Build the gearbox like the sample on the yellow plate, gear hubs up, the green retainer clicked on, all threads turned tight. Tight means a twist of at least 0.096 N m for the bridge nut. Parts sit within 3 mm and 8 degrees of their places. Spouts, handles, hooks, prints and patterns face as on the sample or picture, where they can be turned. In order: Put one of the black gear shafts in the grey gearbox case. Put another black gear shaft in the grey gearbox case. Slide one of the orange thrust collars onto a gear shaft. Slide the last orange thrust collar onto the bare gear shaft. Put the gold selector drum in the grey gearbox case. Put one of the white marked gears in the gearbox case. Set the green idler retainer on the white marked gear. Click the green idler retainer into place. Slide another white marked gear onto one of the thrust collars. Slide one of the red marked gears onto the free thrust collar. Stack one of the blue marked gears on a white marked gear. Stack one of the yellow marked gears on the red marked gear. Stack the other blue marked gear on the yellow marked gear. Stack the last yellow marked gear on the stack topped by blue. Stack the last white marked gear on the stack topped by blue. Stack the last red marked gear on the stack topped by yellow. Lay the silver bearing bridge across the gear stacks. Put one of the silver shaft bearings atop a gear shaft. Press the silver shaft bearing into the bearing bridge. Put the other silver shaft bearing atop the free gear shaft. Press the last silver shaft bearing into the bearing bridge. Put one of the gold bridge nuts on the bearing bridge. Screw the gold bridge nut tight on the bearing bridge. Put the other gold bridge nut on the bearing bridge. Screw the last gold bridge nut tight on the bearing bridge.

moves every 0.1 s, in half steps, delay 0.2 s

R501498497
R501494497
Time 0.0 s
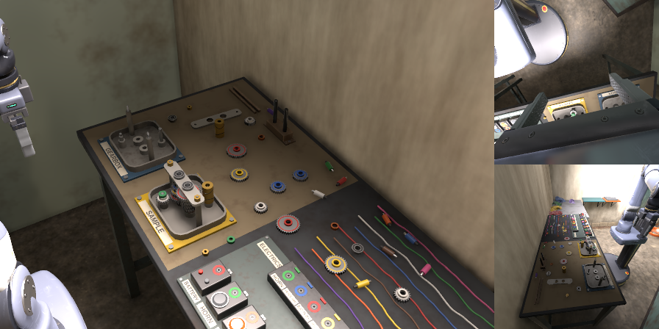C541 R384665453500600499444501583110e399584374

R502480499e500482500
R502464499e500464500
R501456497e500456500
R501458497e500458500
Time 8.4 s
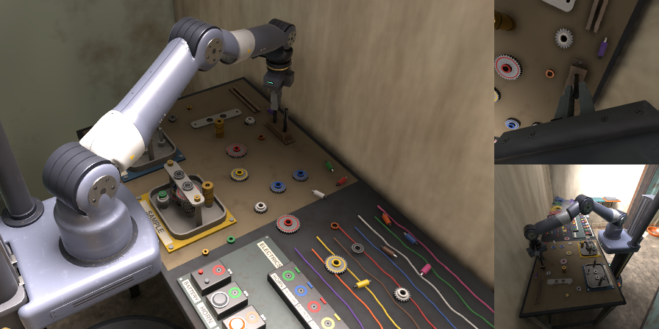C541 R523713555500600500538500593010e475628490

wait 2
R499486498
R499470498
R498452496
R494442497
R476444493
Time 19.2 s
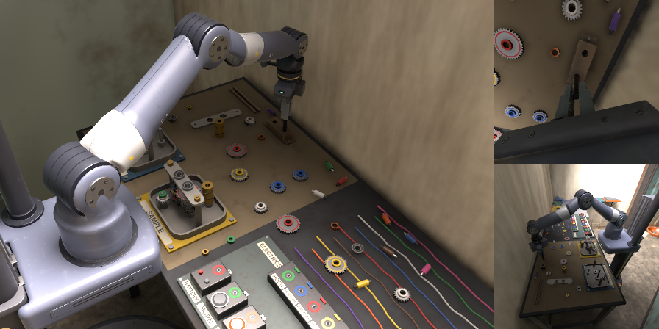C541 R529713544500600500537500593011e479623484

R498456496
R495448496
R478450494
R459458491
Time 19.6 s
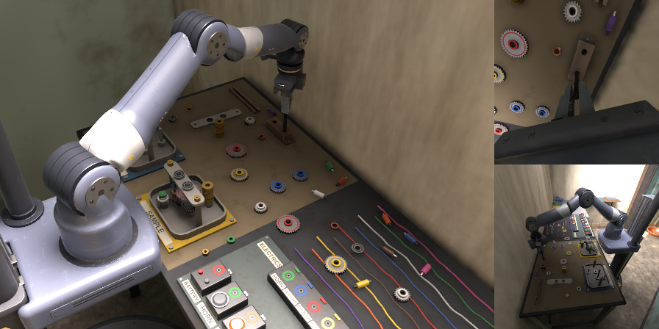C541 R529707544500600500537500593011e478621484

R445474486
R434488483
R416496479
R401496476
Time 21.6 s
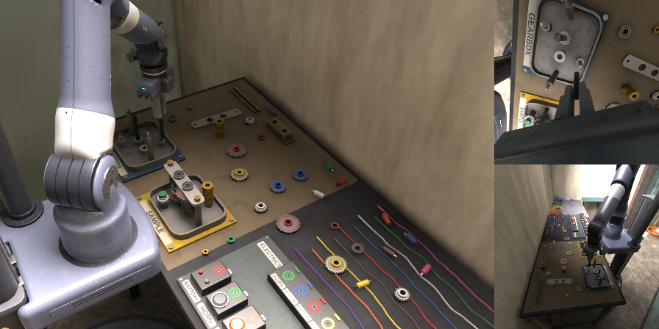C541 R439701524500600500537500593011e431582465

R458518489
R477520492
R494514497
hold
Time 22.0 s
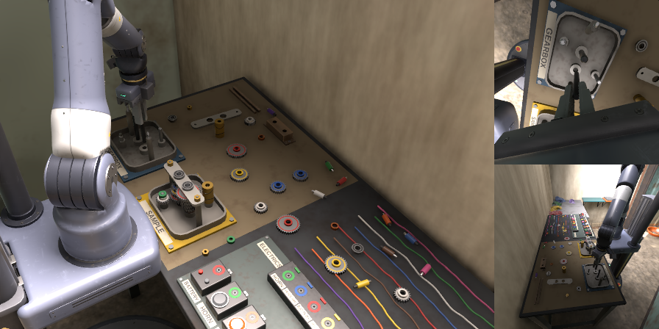C541 R430705522500600500537500593011e427583466

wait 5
R502498499
hold
hold
hold
R499506498
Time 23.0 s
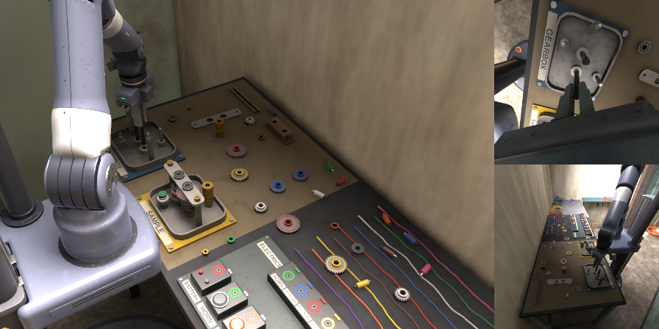C541 R430705522500600500537500593011e427583466

R499512498
R499516498
R501516497
R501516497
R501516497
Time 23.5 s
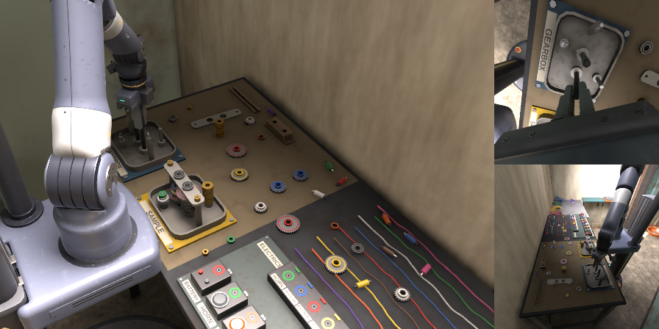C541 R430708522500600500537500593011e427584468

R501514497
R501510497
R502506499
hold
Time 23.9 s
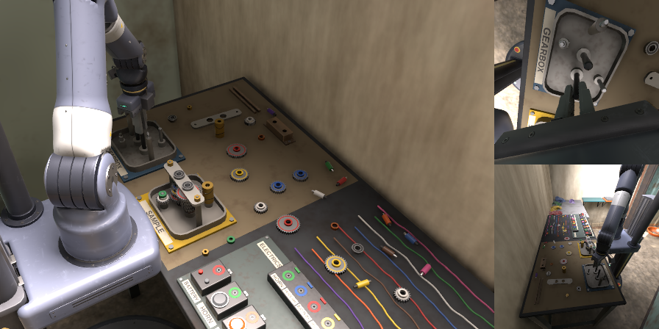C541 R430712522500600500537500593011e427586471

hold
R499500498500500500513
hold
hold
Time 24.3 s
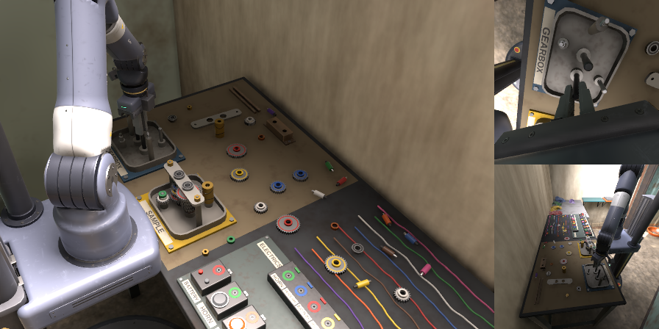C541 R430712522500600500537500593011e427586472

hold
hold
hold
hold
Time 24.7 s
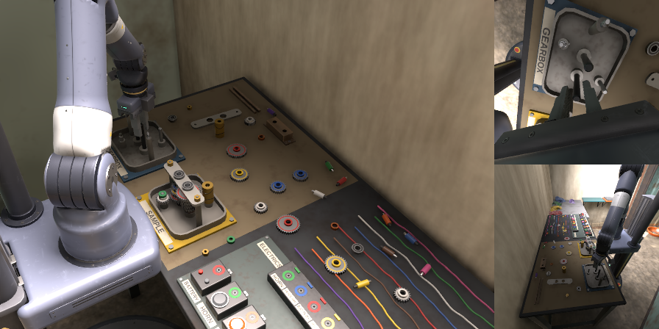C541 R430712522500600499537501593024e427586472

hold
R502486499
R502470499
R504448498
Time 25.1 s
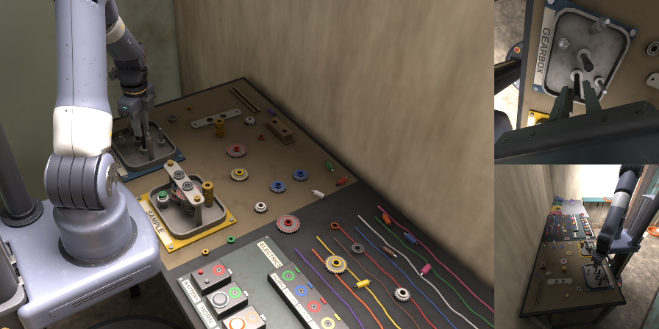C541 R430712522500600499537501593024e427586471

R509434500500500500509
R527448504
R549474510500498500500
R575500517
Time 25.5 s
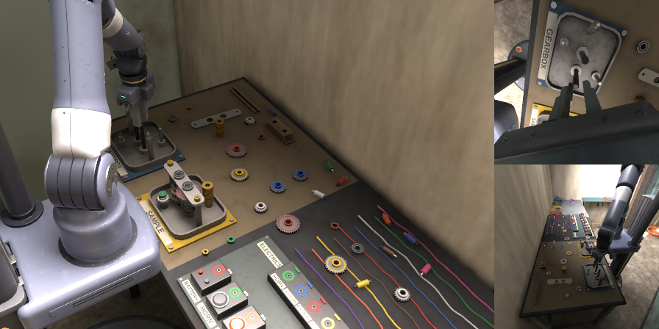C541 R431701522500600500537500593030e428581463

R593520520500498500500
R604530524500496500500
R604530524
R603528522501498497500
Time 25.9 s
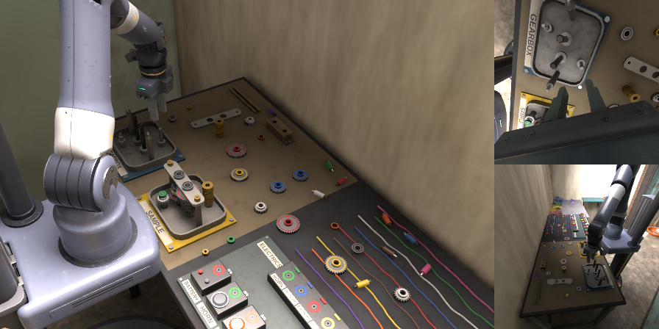C541 R445701525499600499536501593033e434584467

R603528522501496497500
R604530524
R604530524502496499500
R603528522
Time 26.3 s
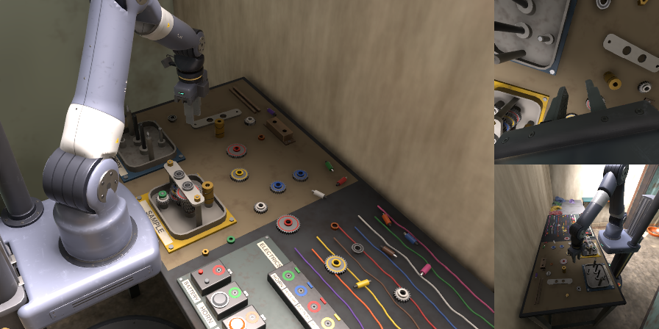C541 R470709532500600499533501594033e449593477

R603528522502498499500
R601528523500498500500
R598530522502496499500
R592534519
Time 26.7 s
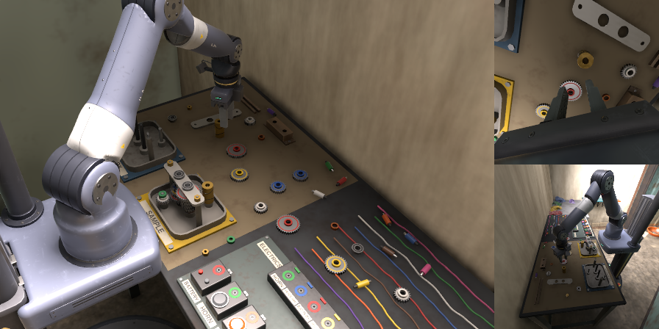C541 R493715538499600500531501595033e462605482

R578536515501498497500
R549532510
R521526505
R504512500
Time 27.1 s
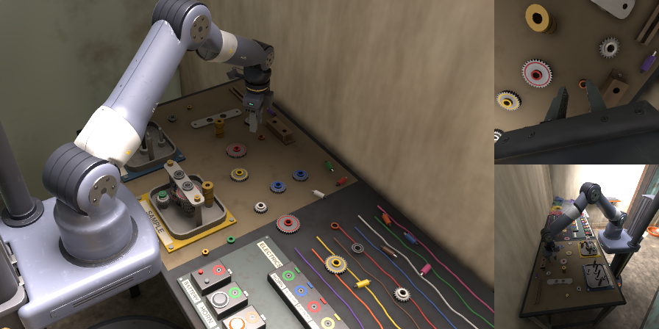C541 R511723542500600500529500596033e471617486

R502502499
hold
hold
hold
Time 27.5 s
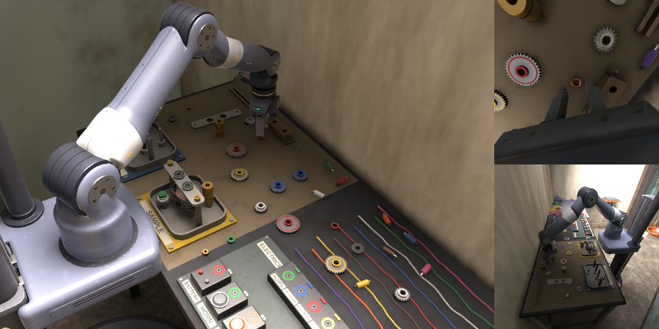C541 R513726543500600500529500596033e472619487

hold
R498498496
hold
R498496496
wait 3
R499512498
R499526498
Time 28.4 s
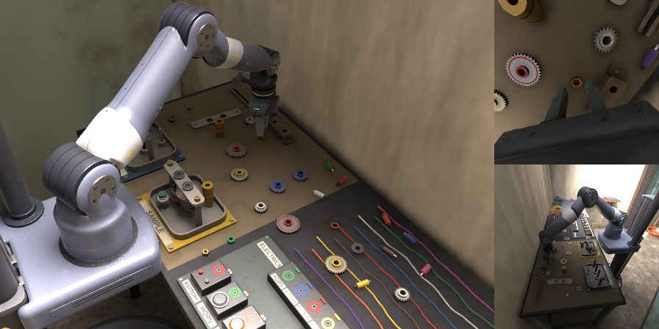C541 R513726543500600500529500596033e472618487

R498532496
R499526498
R499514498
hold
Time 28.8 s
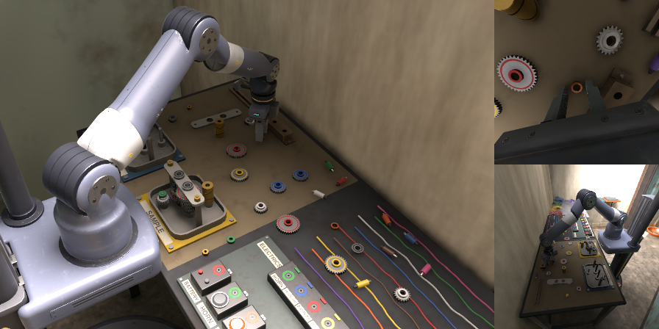C541 R512732543500600500529500596033e473622488

hold
R500498496500500500467
hold
hold
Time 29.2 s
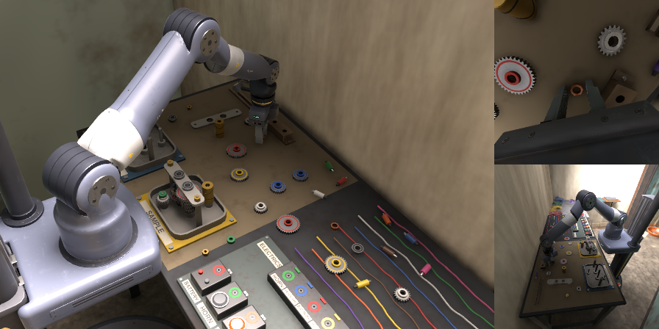C541 R512733543500600500529500596028e473622488

R499498498
hold
hold
R499486498
R498470496
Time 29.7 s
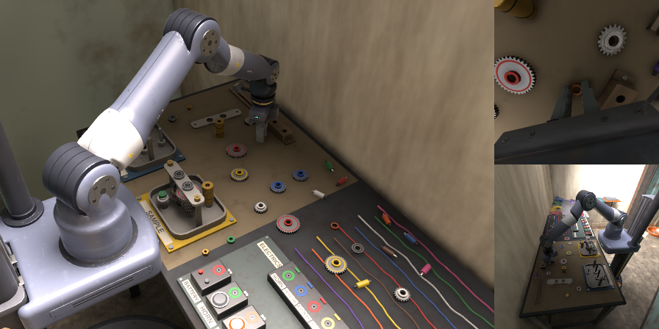C541 R512733543500600500529500596019e473622488

R489448497
R477438494
R449444494
R422456490500502500500
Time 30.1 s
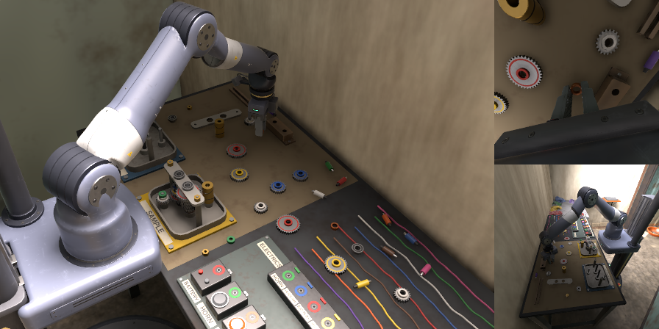C541 R511725542500600500529500596019e472618487

R405466488
R399470486499504503500
R398472484
R396472483
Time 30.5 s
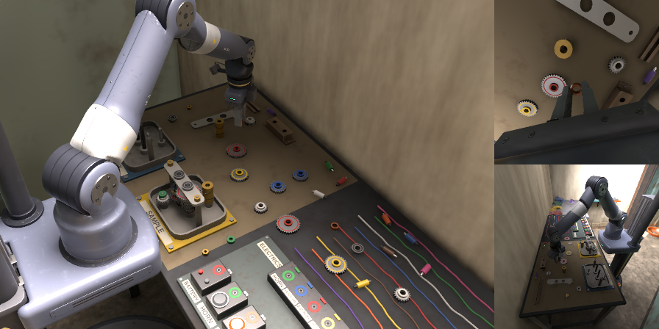C541 R491716540500600500531500595019e459604483

R394472484500502500500
R397470485500504500500
R397470485
R399472486499504503500
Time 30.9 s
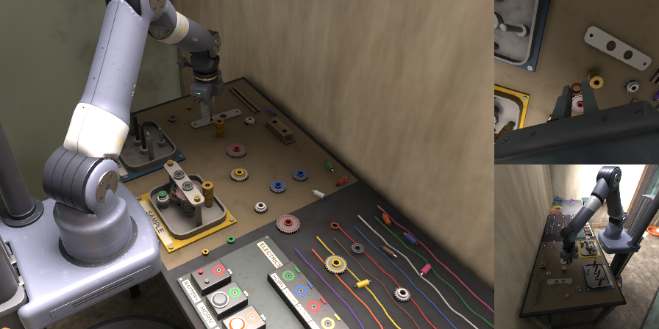C541 R471710537500600500533500594019e449596480

R399474486
R399472486500502500500
R397472485500502500500
R398474484501504502500
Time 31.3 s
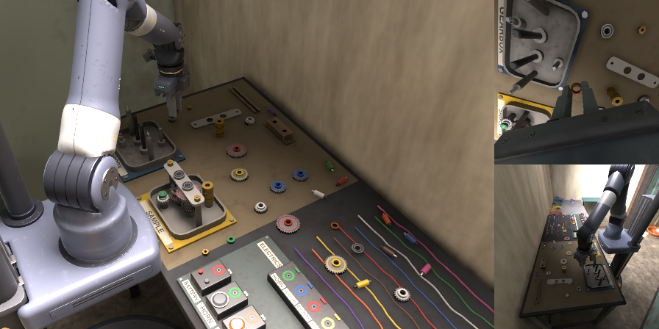C541 R446704534500600500535500594019e435588474

R408482486
R424492489498502501500
R452506494
R475516495
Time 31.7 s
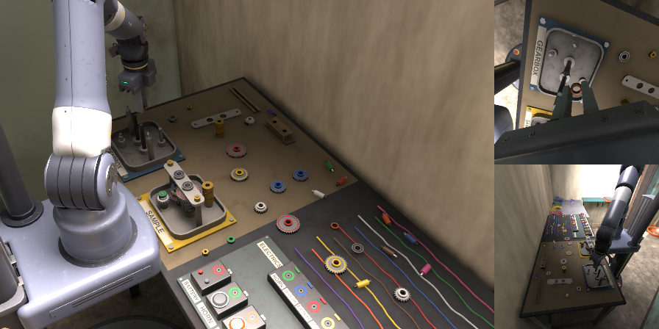C541 R426700531500600499537500593019e426585470

hold
R499502498
hold
hold
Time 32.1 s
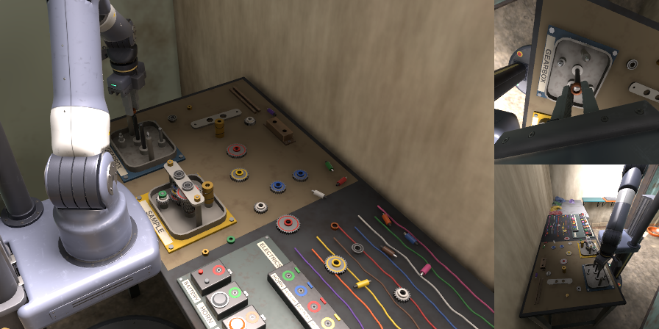C541 R423702531500600499537501593019e424585471

hold
hold
R504500498
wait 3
R501504497
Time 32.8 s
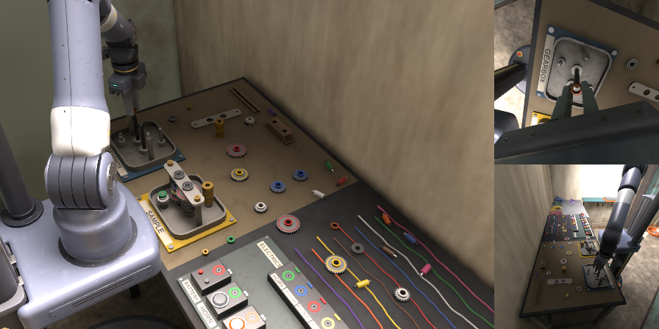C541 R423703531500600499537501593019e424586471

R501510497
R502516499
R502520499
R501534497
R501546497
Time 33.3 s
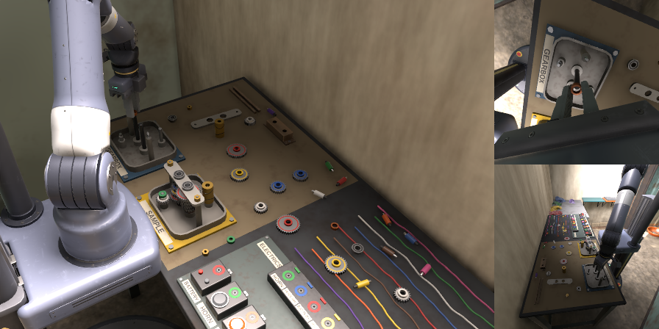C541 R423705531500600499537501593019e424586472

R499558498
R499564498
R501560497
R501550497
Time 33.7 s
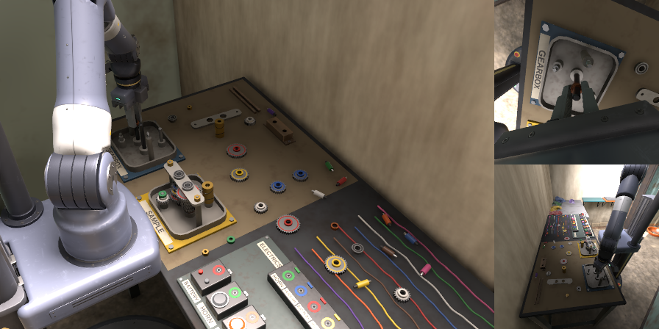C541 R423716531500600499537501593019e424593481

R501532497
R501518497
hold
hold
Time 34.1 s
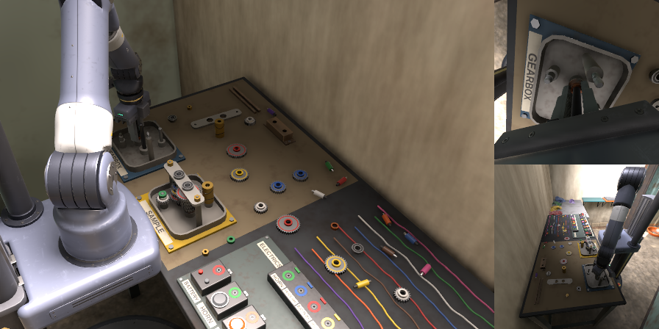C541 R423726531500600499537501593019e424597486

R501502497500500500510
R501502497500500500509
hold
hold
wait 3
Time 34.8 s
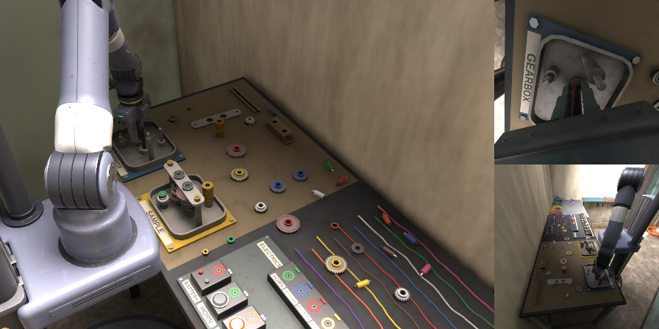C541 R424726531500600499537501593022e424597486

hold
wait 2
R500486500
R500468500
R502440499
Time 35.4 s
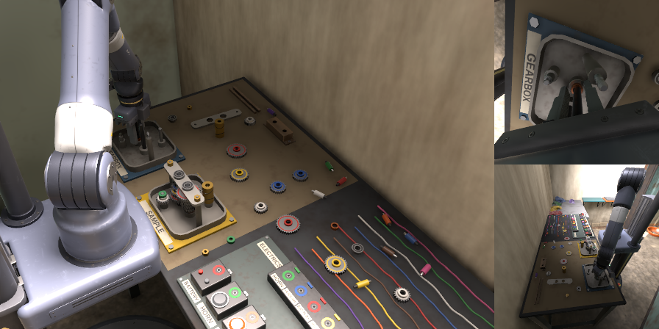C541 R423726531500600499537501593028e424597485

R501416497
R501402497
R504402495500500500505
R520424487
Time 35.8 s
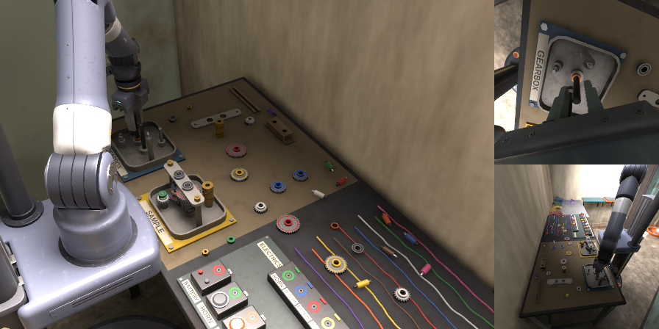C541 R424709531500600499537501593028e424588475

R540452476
R564484463
R584506453
R594514447
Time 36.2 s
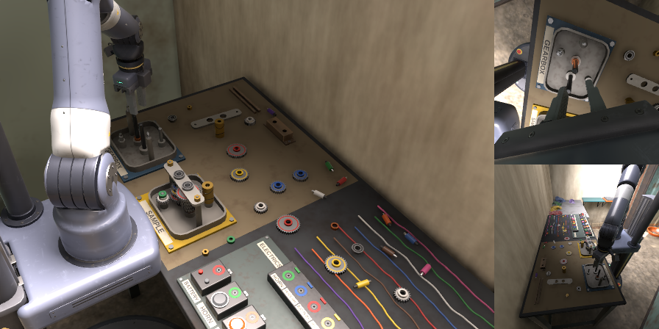C541 R432698526500600499537501593033e428582465

R595516444
R597516443
R597516443
R597516443
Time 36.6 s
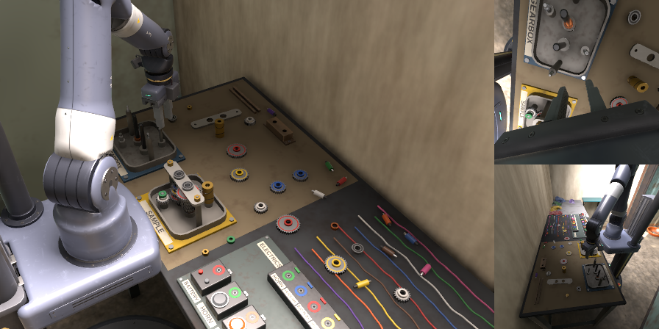C541 R450701516499600499537501593033e434581462

R595516444
R597516443
R598516442
R595516444
